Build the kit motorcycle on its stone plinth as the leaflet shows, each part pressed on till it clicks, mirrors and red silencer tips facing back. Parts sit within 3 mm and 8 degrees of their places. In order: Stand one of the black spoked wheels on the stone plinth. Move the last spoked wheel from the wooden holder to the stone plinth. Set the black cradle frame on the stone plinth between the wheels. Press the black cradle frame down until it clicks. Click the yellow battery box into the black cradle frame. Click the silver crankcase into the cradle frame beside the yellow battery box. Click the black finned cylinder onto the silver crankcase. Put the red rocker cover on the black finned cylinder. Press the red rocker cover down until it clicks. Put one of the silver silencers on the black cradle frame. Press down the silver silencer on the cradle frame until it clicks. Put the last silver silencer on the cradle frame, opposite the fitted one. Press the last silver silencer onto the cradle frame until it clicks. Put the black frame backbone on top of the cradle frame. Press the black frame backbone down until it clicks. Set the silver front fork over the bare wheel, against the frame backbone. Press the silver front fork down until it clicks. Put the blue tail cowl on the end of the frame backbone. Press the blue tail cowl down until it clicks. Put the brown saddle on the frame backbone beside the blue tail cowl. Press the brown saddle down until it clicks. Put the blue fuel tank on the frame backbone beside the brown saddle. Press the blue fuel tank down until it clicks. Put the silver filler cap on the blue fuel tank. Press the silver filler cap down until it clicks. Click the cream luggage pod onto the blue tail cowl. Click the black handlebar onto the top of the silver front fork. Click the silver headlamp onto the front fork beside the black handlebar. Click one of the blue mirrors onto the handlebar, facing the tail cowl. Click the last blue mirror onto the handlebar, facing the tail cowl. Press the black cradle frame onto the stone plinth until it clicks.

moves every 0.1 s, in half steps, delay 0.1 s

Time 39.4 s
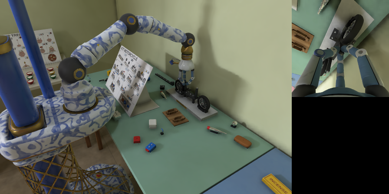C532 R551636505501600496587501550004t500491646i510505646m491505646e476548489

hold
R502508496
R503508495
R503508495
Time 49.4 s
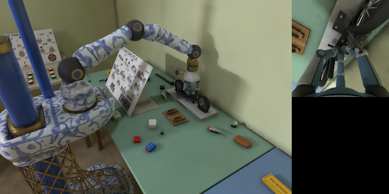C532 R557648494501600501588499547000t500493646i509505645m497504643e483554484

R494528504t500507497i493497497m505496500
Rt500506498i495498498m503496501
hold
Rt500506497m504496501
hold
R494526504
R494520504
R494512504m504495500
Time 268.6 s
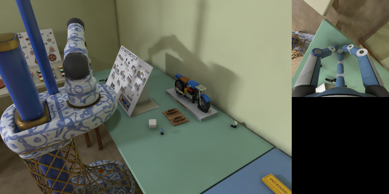C532 R378660591500600500579500561011t500486647i511507646m488507646e400557524

hold
hold
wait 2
R501490498
R507482499
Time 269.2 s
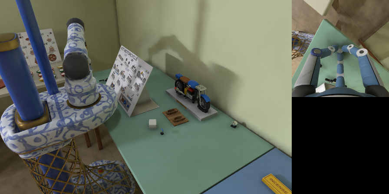C532 R378660591500600500579500561011t500485646i511507646m488507646e400557524

R523470502
R546462506
R575460509500502500500
R600464512
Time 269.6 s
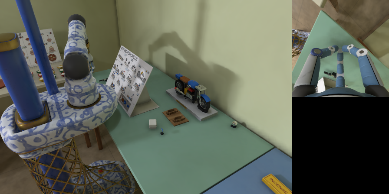C532 R388653592500600500579500561011t500485646i511507646m488507646e406551523

R619468514500502500500
R627474516500502500500
R628476514500504500500e573492499
R629478512
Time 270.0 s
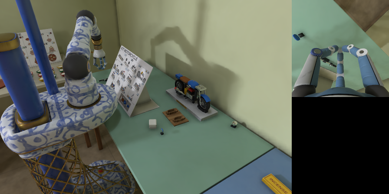C532 R413647596499600501580500560011t500485646i511507646m488507646e420547523

R631478509500504500500i495496497
R630480506
R629478499501502498500
R628480492499502497500
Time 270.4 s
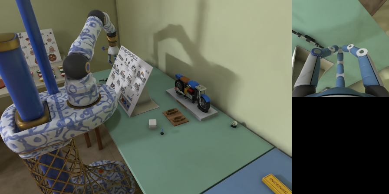C532 R441642597499600501581500558012t500485646i512506646m489507646e434548522

R624478476498504499500
R621480464500504500500
R618478452
R612478440500502500500
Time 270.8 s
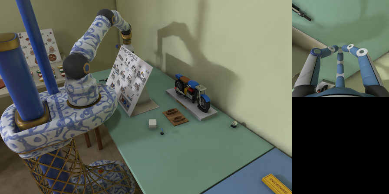C532 R463639592499600501583500556012t500485646i512506646m489507646e444546519

R608478431498504499500
R604478425
R598478418500504500500
R595478412
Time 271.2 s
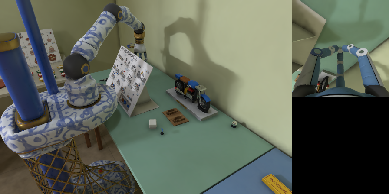C532 R488634575500600501584500554012t500485646i512506646m489507646e457537508

R590478407i493496497m505496498
R587480404498502499500
R584480400498504499500
R583478400498504499500
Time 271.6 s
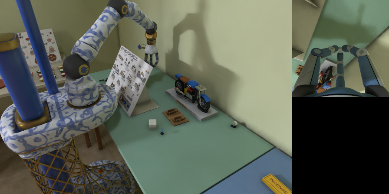C532 R505630558500600502585499553012t500485646i512506646m488507647e463531499

R581478399i494496497m507496496
R581478399498504499500
R581480399
R581480399500504500500
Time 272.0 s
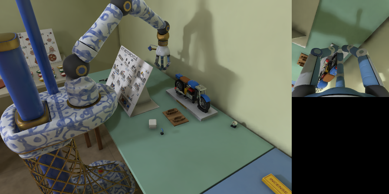C532 R522626537501600501586499551011t500485646i512506647m488506646e469526487

R581478399
R581478399500502500500
R581480399498502499500
R580482401498504499500
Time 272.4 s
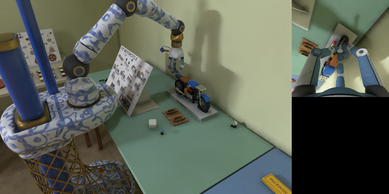C532 R539621515500600502587499549011t500485646i512506647m488506646e475525476

R578482404
R574486409500502500500
R559494426500502500500
R543500445
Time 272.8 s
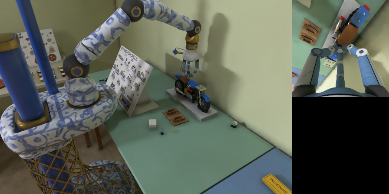C532 R557618494500600502588499548011t500485646i512506647m488506646e484530466

R523504469498502499500m505496497
R510508487
R504506497
R501502498
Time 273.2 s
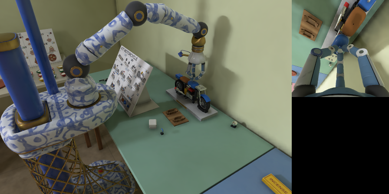C532 R560619490500600501588499547012t500485646i512506647m488506646e486533465

hold
hold
R500504500
R498506499
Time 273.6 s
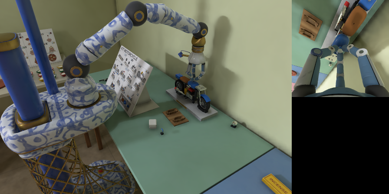C532 R560619490500600501588499547012t500485646i512506647m488506646e486533465

R498508499500502500500
R500506500
R500508500
R500506500
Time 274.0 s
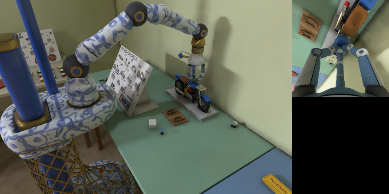C532 R560621490500600501589499546012t500485646i512506647m488506646e487533465

R500506500
R500506500
hold
hold
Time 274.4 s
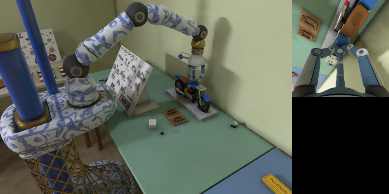C532 R560622490500600501589499546011t500485646i512506647m488506646e487533465

R500502500t500504499i495497497m504497498
Rt500501499i498499499m501499499
Rt500499500i501500500m499500500
Rt500499500i501501500m499501500
Rt500498500i502501500m498501500
Rt500497500i502501500m498501500
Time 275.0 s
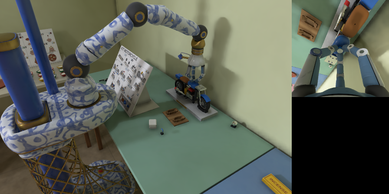C532 R560622490500600501589499546014t500484646i513507647m487507646e487533465

Rt500496500i504502500m497502500
Rt500498500i504502500m497502500
Rt500499500i503502500
hold
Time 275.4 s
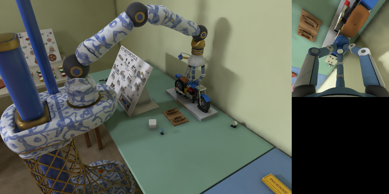C532 R560622490500600501589499546021t500480646i516508646m484509646e487533465

Rm499501500
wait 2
R500492500
R500484500
R498480499t500499500
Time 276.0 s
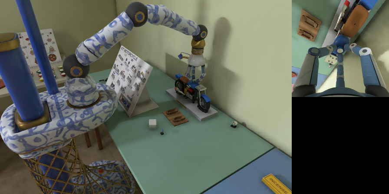C532 R560621490500600501589499546024t500480646i517510647m483510646e487533465

R496482498
R498488499
hold
hold
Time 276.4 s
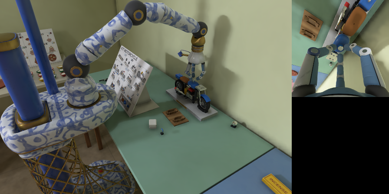C532 R560618490500600501589499546024t500480646i517510647m483510646e486532464

hold
Rt500505500i495498500m504498500
hold
Rm504498500
Rt500505500i495497500m504498500
